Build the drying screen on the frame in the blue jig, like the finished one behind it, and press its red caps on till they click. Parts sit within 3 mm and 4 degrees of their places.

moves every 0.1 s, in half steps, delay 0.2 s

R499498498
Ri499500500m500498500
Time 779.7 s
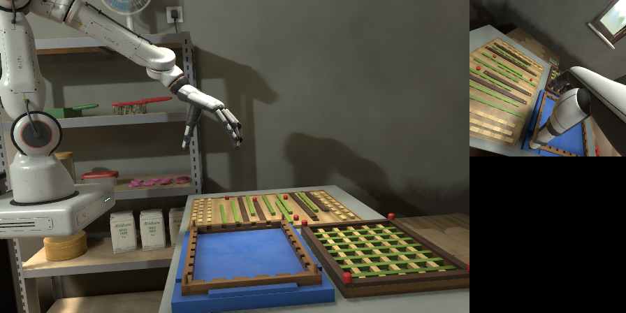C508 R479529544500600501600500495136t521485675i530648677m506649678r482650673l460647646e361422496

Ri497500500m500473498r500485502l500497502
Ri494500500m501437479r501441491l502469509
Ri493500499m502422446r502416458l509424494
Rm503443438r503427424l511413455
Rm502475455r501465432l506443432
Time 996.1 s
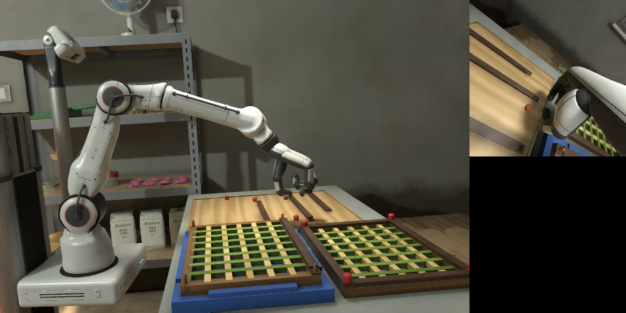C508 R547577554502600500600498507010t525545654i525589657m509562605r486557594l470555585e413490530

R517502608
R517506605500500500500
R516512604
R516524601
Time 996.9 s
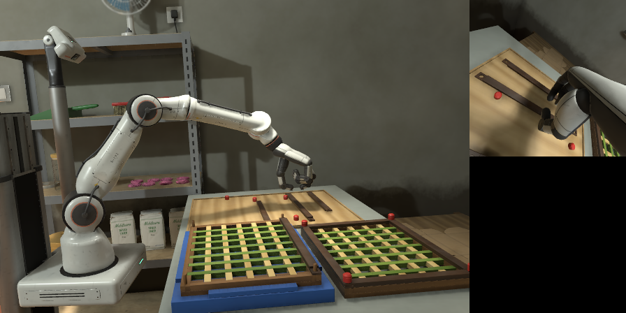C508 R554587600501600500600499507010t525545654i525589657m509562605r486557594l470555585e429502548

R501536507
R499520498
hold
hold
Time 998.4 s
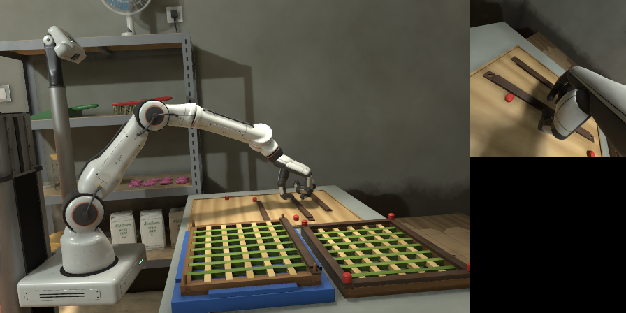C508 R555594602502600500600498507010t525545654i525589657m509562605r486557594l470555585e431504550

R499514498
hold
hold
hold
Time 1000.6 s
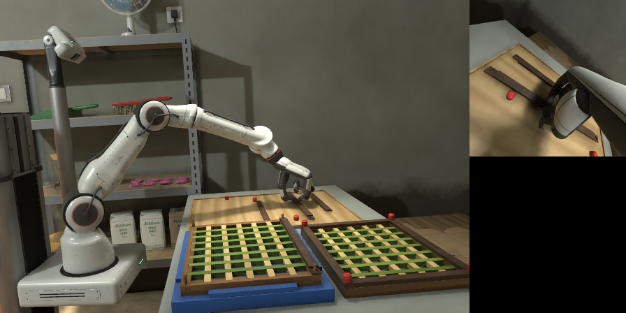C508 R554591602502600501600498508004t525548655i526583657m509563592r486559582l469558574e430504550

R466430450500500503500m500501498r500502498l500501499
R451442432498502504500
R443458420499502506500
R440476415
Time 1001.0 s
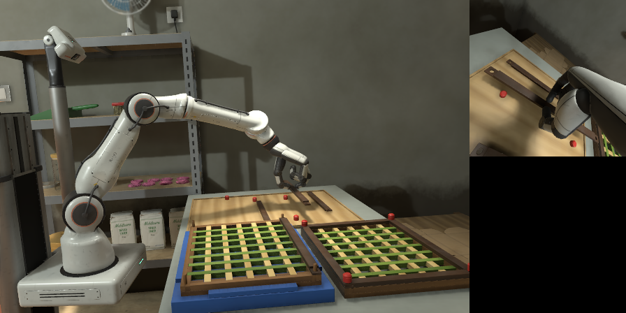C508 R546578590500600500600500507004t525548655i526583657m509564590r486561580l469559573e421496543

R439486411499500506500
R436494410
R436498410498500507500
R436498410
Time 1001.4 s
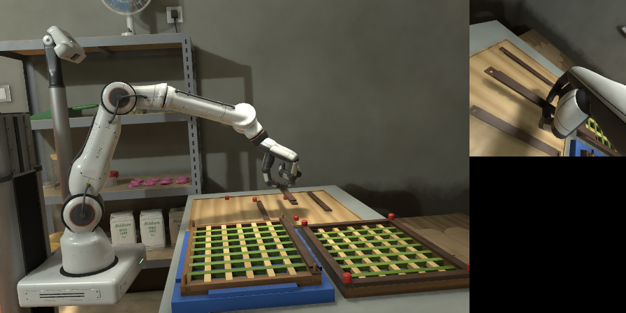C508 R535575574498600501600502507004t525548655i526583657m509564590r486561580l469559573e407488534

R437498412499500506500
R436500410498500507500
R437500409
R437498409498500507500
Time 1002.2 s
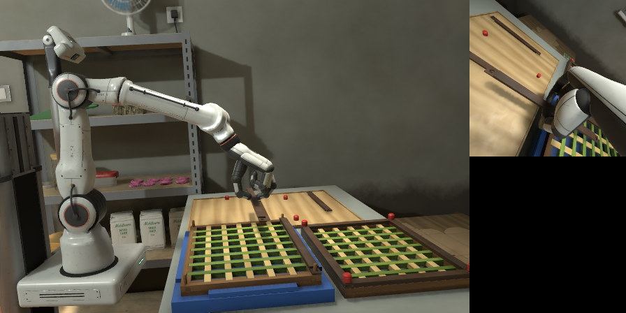C508 R507575535493600500599507507004t525548655i526583657m509564590r486561580l469559573e380483525

R439500411498502507500
R437500412
R437500412497500505500
R439500411498500507500
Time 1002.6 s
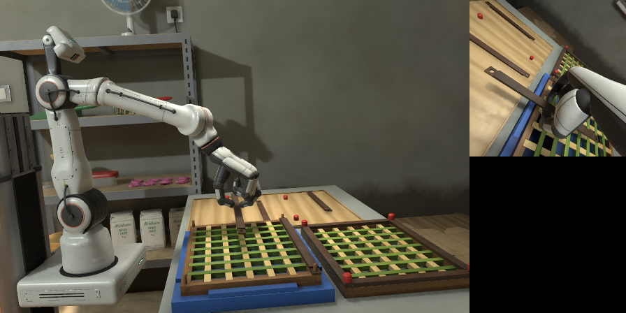C508 R494575516490600500599510506004t525548655i526583657m509564590r486561580l469559573e369484527

R437500409498500507500
R438500413498500507500
R438502413
R444504417498500507500
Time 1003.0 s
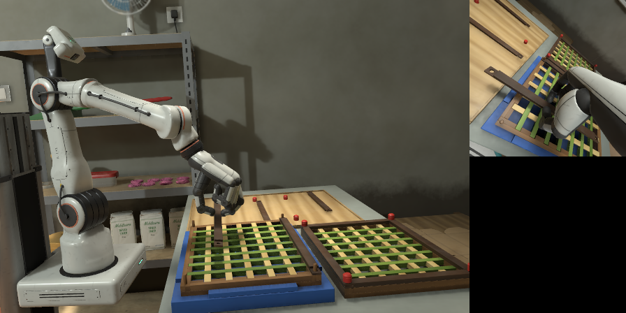C508 R479575494488599500599512506004t525548655i526583657m509564590r486561580l469559573e365485532

R451506429
R461510444
R475514464498500504500
R486514477
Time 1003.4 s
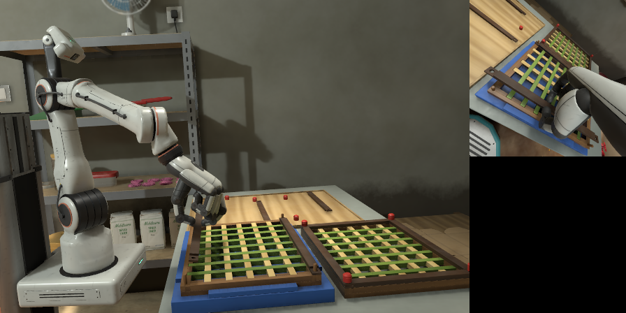C508 R469577480486599500599514506004t525548655i526583657m509564590r486561580l469559573e366485535

R494508489
hold
hold
hold
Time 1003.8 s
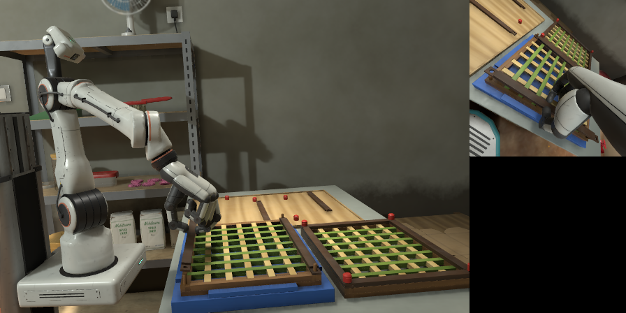C508 R468579478485599499599515506004t525548655i526583657m509564590r486561580l469559573e368484534

hold
hold
R501502502
hold
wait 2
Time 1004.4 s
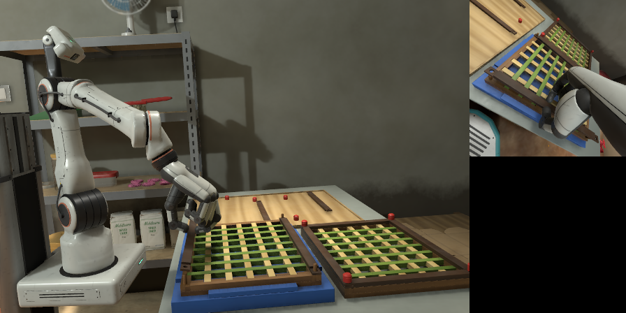C508 R468579478484599499599516506004t525548655i526583657m509564590r486561580l469559573e368484534

R498506501
R498514501500498500500
R500514500
R500510500
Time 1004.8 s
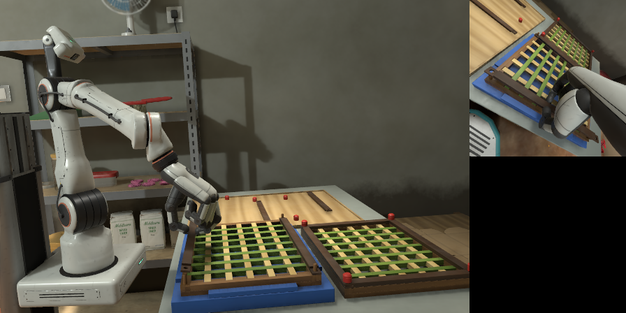C508 R468580479484599499599516507004t525548655i526583657m509564590r486561580l469559573e368484534

R497504500
R494502499
R494500499
R494502499
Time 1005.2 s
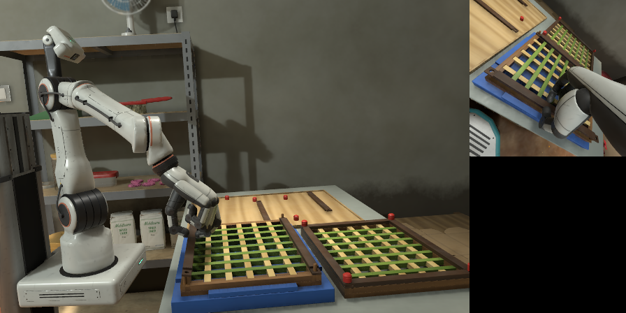C508 R467582478484599499599516507004t525548655i526583657m509564590r486561580l469559573e368484534

R497502500500500497500
R497502500501500492500
R496508501501500486500
R496514501502500480500
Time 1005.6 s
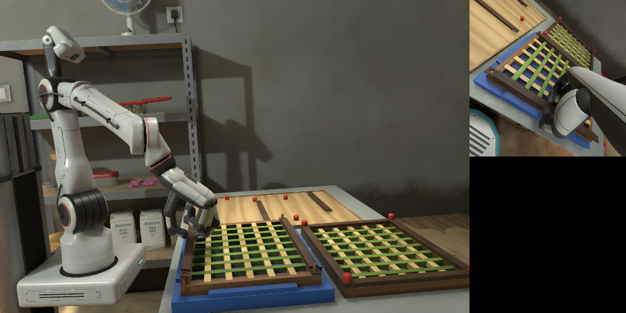C508 R467583478487599499599513507004t525548655i526583657m509564590r486561580l469559573e367485535

R496518501502500480500
R496516501500500484500
R498510501499500490500
hold
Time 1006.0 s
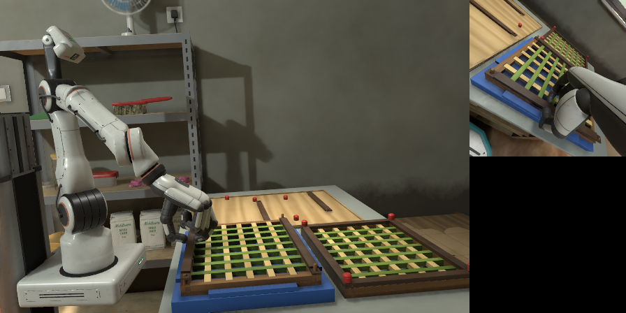C508 R467586478501600499600499507004t525548655i525583657m509564590r486561580l469559573e365485539

hold
R500502500t500506497i501495498
Rt500502499i500498499
Rt500499500i500501500
Rt500498500
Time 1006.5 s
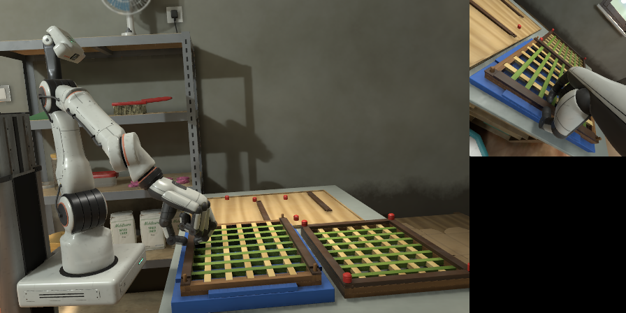C508 R467586478502600500600498507005t524547655i525584657m509564590r486561580l469559573e365485539

R500498500t500497500i500503500
R500494500t500497500
R501482502t500497500i499504500m500500501r500500501l500500501
R506472508t500499500m500499507r500498506l500500504
R517466527m500499508r500498505l501497507
R530468548i500501500m500500508r500498509l502495506
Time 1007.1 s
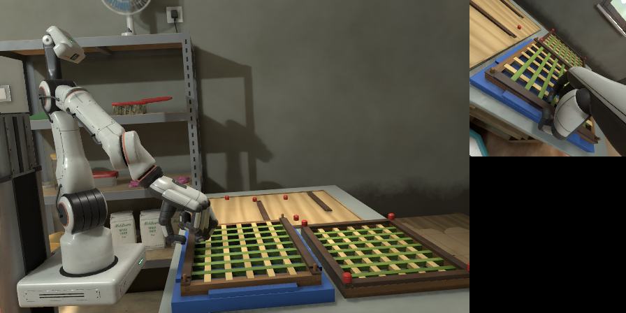C508 R467583479502600499600498507010t524544655i525588657m509563591r486560581l468559574e364486540

R542476569m500500508l501497505
R551482583500502500500m500499507r500499507l501498504
R551488590r500500503
R551490596m500500503r500500503l501500503
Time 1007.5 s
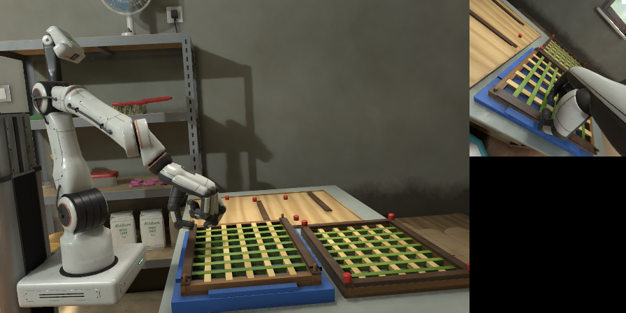C508 R474578491502600499600499507010t524544655i525589657m509563601r486558590l469555581e357487538

R548494598r500500502
R547498597
R547500597
R548500598
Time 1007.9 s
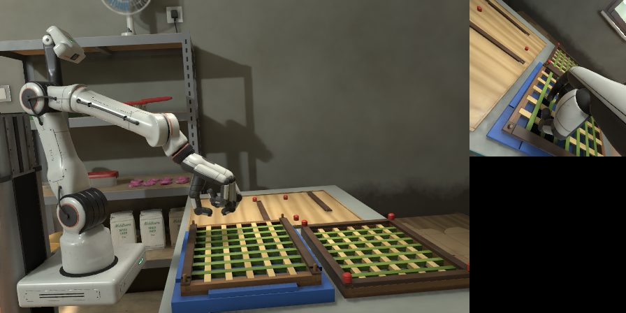C508 R487576514501600499600499506010t524544655i525589657m509562605r486558594l470555584e356486530

R548500598
R547500597
R547500597
R545500595
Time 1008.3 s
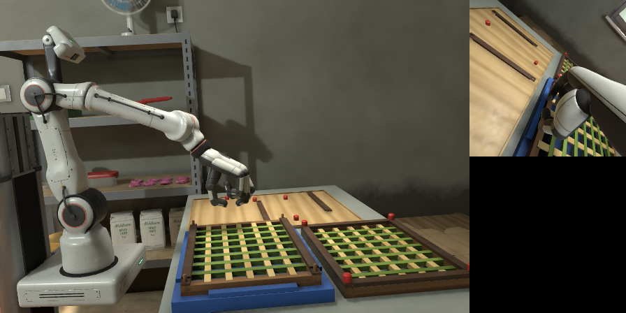C508 R496576534501600499600499506010t524544655i525589657m509562605r486557594l470555584e364484524

R548502598
R547506597
R547512594
R547516591
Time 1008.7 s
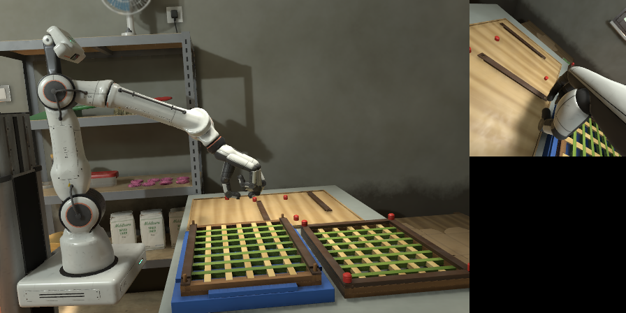C508 R507577558501600499600499506010t524544655i525589657m509562605r486557594l470555584e379483525

R547526591
R542536585
R531548565502502499500
R521554545
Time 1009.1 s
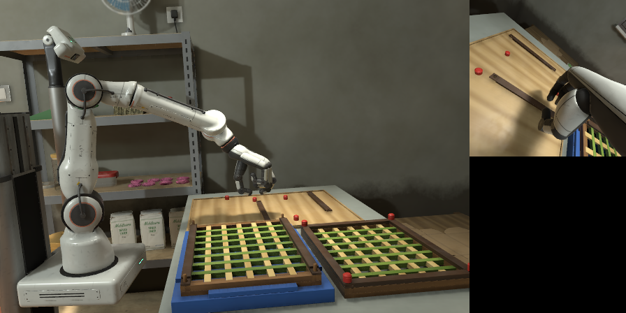C508 R517582578501600499600499506010t524544655i525589657m509562605r486557594l470555584e394485532

R511550519503500497500
R504540505
R500522497
hold
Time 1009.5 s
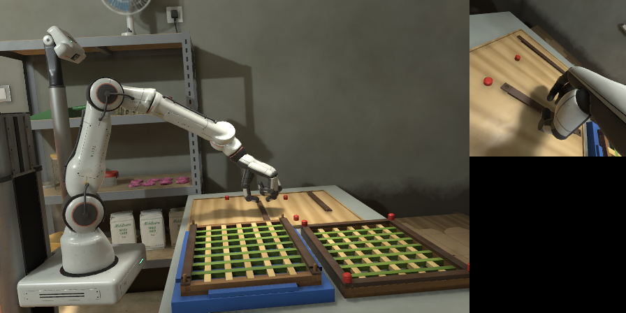C508 R520592585501600500600499506010t524544655i525589657m509562605r486557594l470555584e402487536

hold
hold
hold
hold
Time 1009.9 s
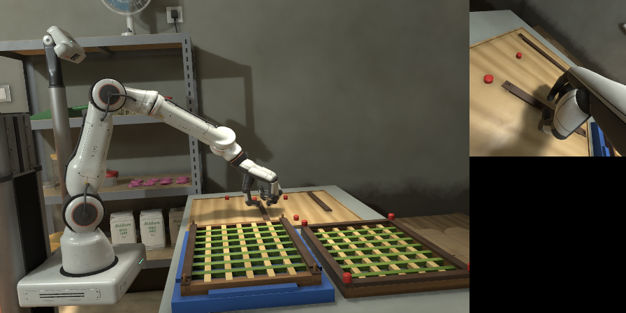C508 R521594585501600500600499506010t524544655i525589657m509562605r486557594l470555584e402487536

R497498497
hold
R497498497
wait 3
R499506498
R499514496
R499518496501500502500
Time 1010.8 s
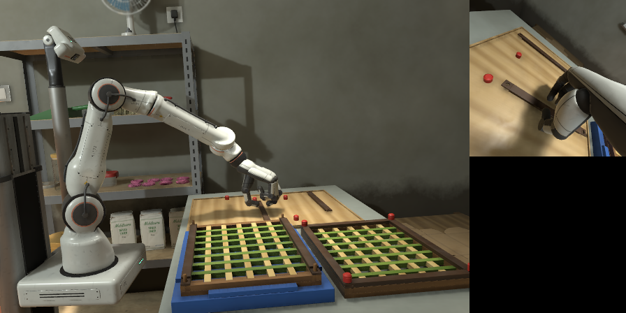C508 R520594585502600500600498506010t524544655i525589657m509562605r486557594l470555584e402487536

R499514498
hold
R499500498
hold
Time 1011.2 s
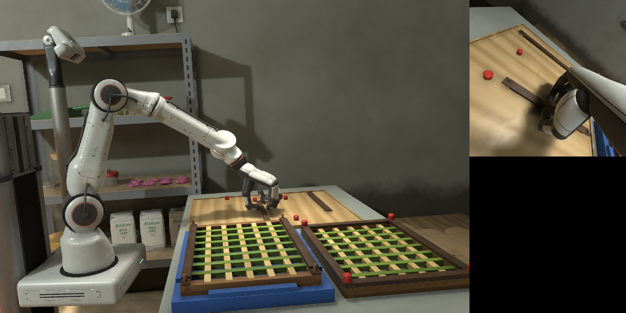C508 R520598584501600501600499506010t524544655i525589657m509562605r486557594l470555584e404487537

Rt500505500i501495500
hold
Ri500495500
Rt500503500i500495500
Rt500499499i500498499
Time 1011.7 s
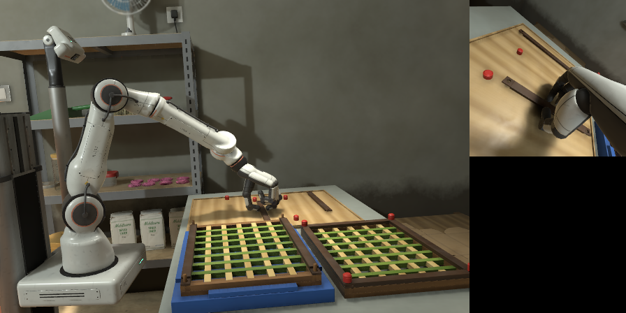C508 R520598584501600501600499506004t524548655i526585657m509562605r486557594l470555584e404487537

Rt501501498i501496497m500500497r500500497l500501498
Ri501497497m500499495r500500496l500501497
Rt500504499i500496499r500500496l501500496
Rt500505499m500500495r500500496l501501496
Rt500506498i500496499m500500496r500500496
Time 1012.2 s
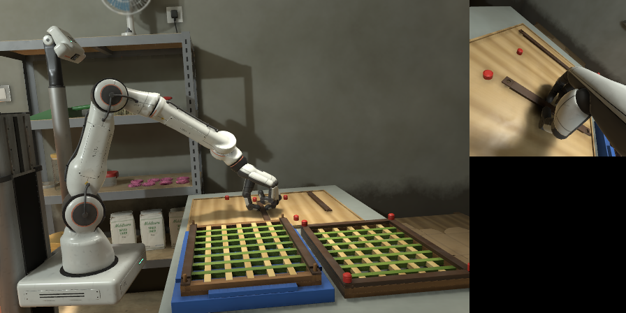C508 R520598584501600501600499506004t525547654i526583656m509561601r486558590l470556582e404487537

Ri501495498m500500496r499500496l500501497
R499492498t501507497i501494497m500500496r499501496l500501497
R499476498
R498452494500504497500t501508497i501493497m500501496r500501496l500501497
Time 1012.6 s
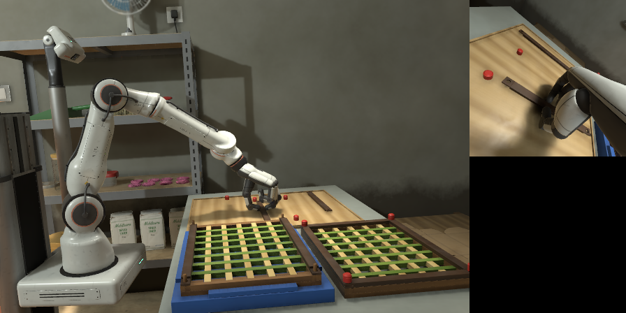C508 R520597584501600501600499506003t524548655i525583657m509562596r486558586l470557577e404487537

R497434484500512497500
R495430465499520498500m500501497r500501497l500501497
R494432440499526498500m500501497r500502498
R491444417500528497500
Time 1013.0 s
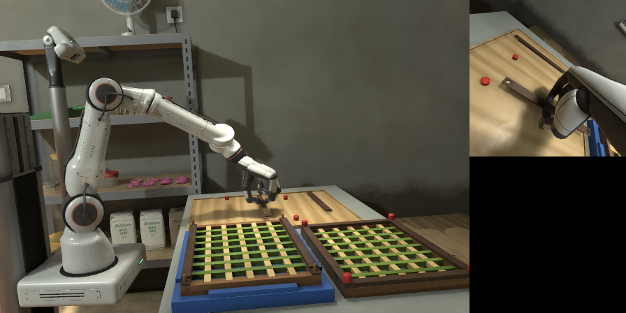C508 R520587582502600501600498499004t524548655i525583657m509563592r486558582l469558575e398486534

R489460400500530497500m500501498r500502498l500501499
R488478395499530498500
R490488394496530498500
R490496391496530498500
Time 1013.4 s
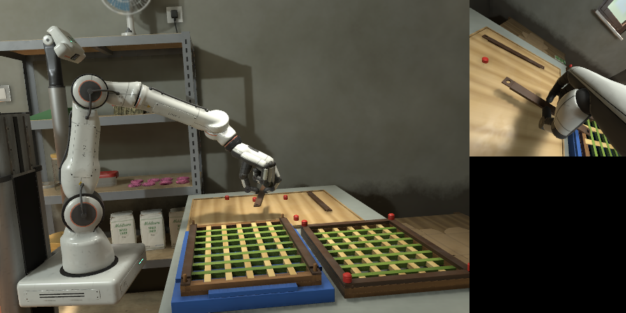C508 R518576563505600501597496478004t524548655i525583657m509564589r486560580l469559573e389484528

R489498390496530498500
R488500388496532498500
R489500392495532497500
R489500390495532497500
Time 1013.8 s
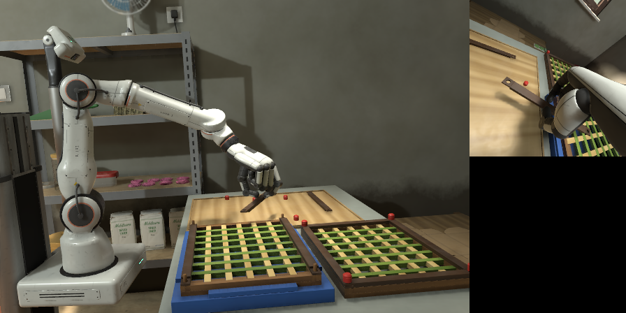C508 R516575537506600499588494454004t524548655i525583657m509564589r486561580l469560572e384483526

R489500392496530498500
R489500392496530498500
R490500394494530499500
R489500390494532499500
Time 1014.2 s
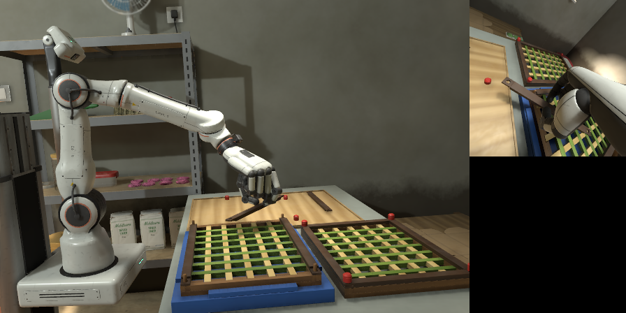C508 R514575514508600496576492435004t524548655i525583657m509564589r486561580l469560572e383483525

R489500390493532498500
R489500392493532498500
R490500391495532497500
R490500391496530498500
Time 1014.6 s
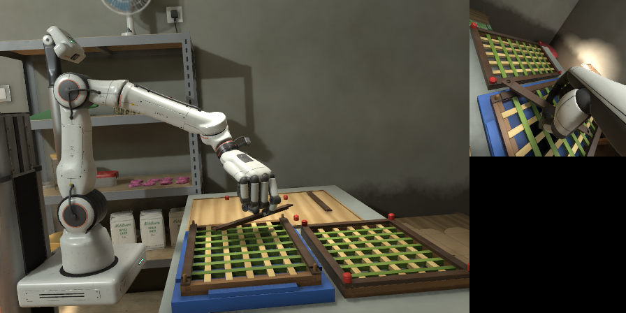C508 R512575493508599492560489421004t524548655i525583657m509564589r486561580l469560572e386483524

R489500392494530499500
R490500391494532499500
R490502391493532501500
R491502393492532499500
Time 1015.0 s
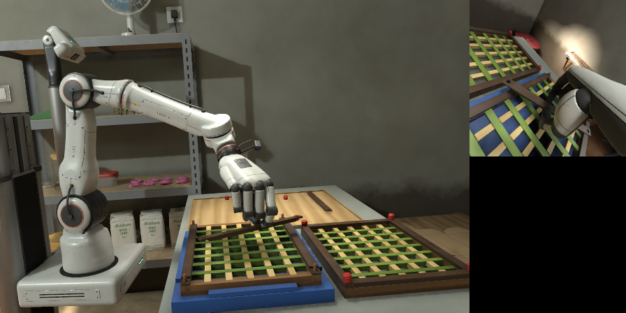C508 R510575466506599489538487408004t524548655i525583657m509564589r486561580l469560572e393484522

R491504396493530498500
R489506400494528499500
R491508411494526499500
R495512434494520499500
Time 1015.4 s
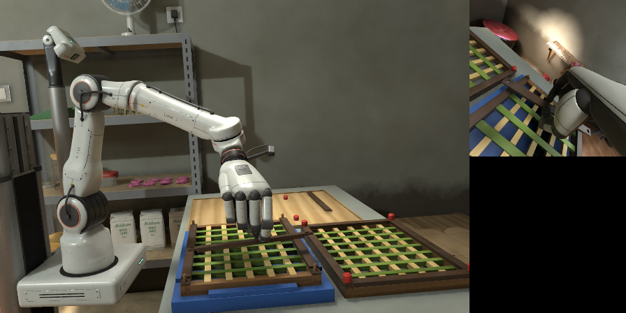C508 R509576446504599485519485403004t524548655i525583657m509564589r486561580l469560572e402487517

R495518457496512501500
R496518477497508500500
hold
hold
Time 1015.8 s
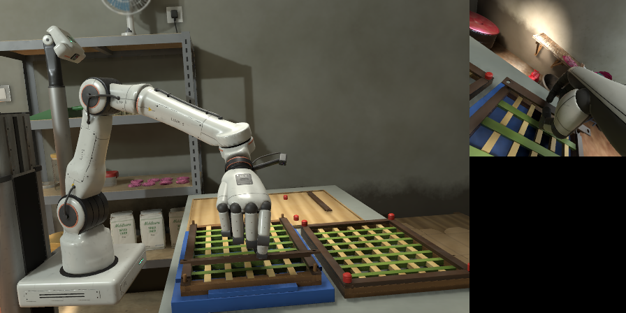C508 R508579433502599483507483402004t524548655i525583657m509564589r486561580l469560572e409489513

hold
R499498498498500501500
hold
hold
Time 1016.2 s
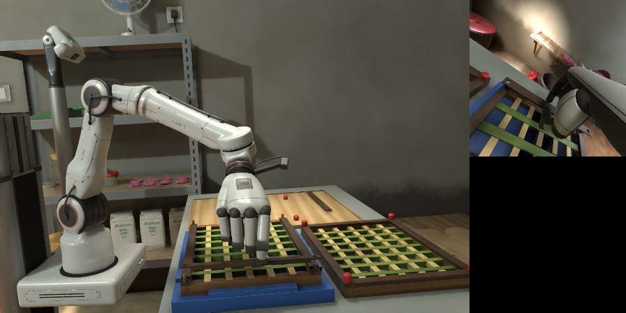C508 R508580432502598483505483402004t524548655i525583657m509564589r486561580l469560572e409489513

hold
hold
R498498504
hold
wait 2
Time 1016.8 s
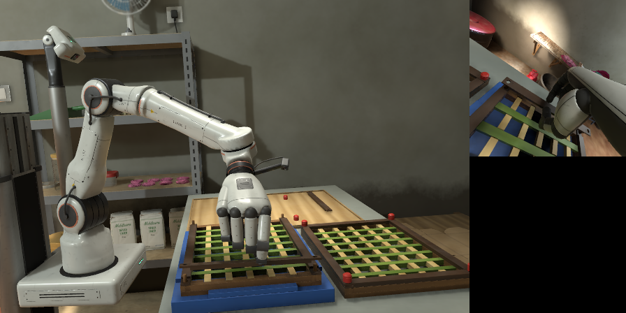C508 R508580433502598482506482402004t524548655i525583657m509564589r486561580l469560572e409489513

R497508500500498497500
R494514499499498496500
R494514499
R497508500
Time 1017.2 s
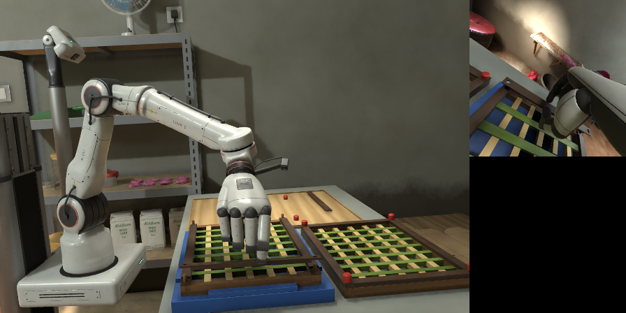C508 R508581432503598482506482402004t524548655i525583657m509564589r486561580l469560572e408489513

R500504497
R499500496
R498500494
R499500496t500509496
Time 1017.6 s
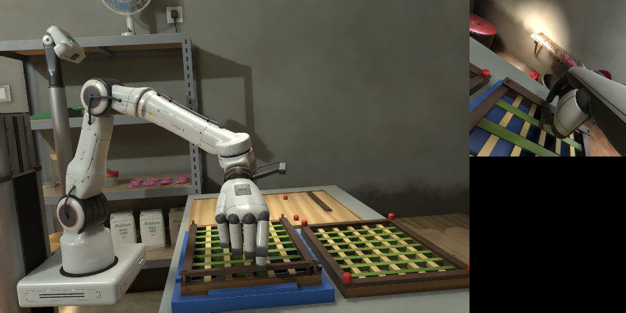C508 R507583432504598482506482402004t524548655i525583657m509564589r486561580l469560572e409489513

R500500497503500500500
R499502498506500501500
R499506498513500500500
R497510497518500500500
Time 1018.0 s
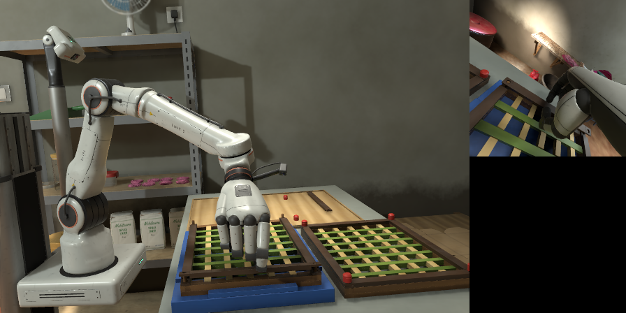C508 R507584431503599483506483402004t524548655i525583657m509564589r486561580l469560572e409489512

R497512497520500502500
R499510498517500502500
R499504498510500499500
hold
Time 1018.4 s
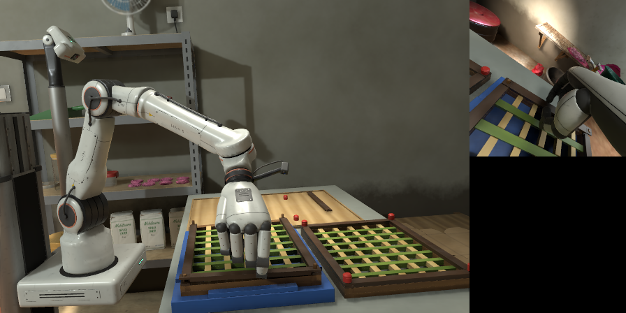C508 R507586431502600498506497400004t524548655i525583657m509564589r486561580l469560572e411490509

R498500501
hold
Rt500506497i501494497
R498502501t500502499i500498499
Rt500499500i500501500
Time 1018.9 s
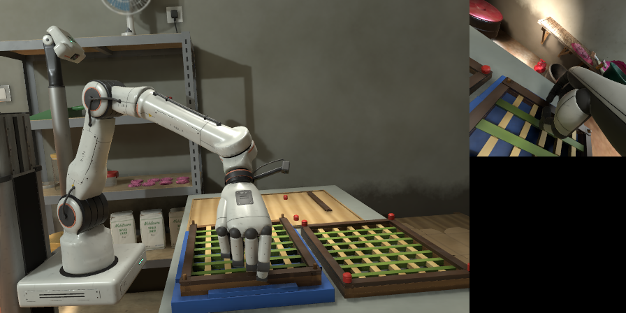C508 R507587431503600499506499400004t524548655i525583657m509564589r486561580l469560572e411490509

Rt500498500
R498500501t500497500i500502500
R498498501t500497500i500503500
R498492501t500497500i499504500
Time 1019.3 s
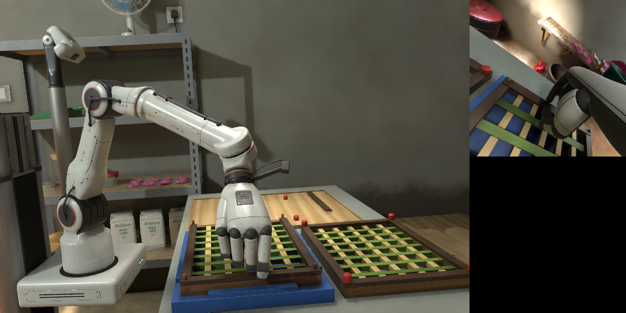C508 R507587431503600499506499400006t524547655i525584657m509564589r486561580l469560572e411490509

R500480503i499504500m500499503r500499502l500499502
R502468509500498500500t500499500m500498509r500499505l501497504
R510464531500490500500i500501500m500497511r500498505l501497508
R520466556500484500500m500498510r500498509l501499504
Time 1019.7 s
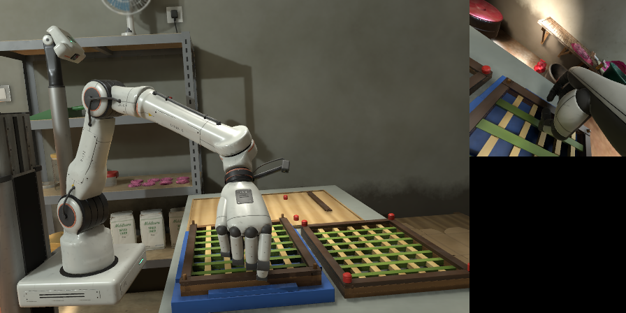C508 R508583432502600499507499400011t524544654i525589657m509563592r486560582l468558574e410490510

R528472578500480500500t500501500m499500507l500500502
R534480594500478500500m499500503r500499507l501500502
R538488601500476500500m500501503r500500503l500500504
R539492603500476500500r500500503l500500502
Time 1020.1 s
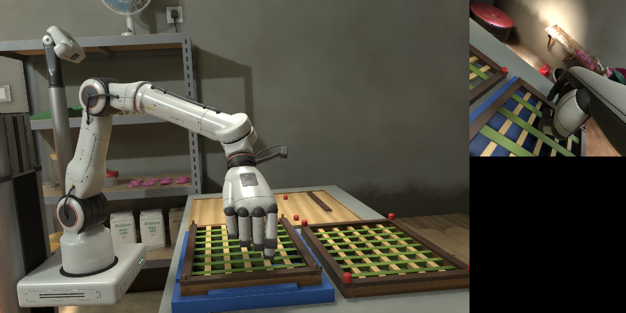C508 R513578445503600499519498402010t524544654i525589657m509561603r486558590l469557579e406488515

R538494601501476502500m500501502l500500502
R539498603503474500500l501500502
R538498601503474500500
R538498601502476499500m500500501l501499502
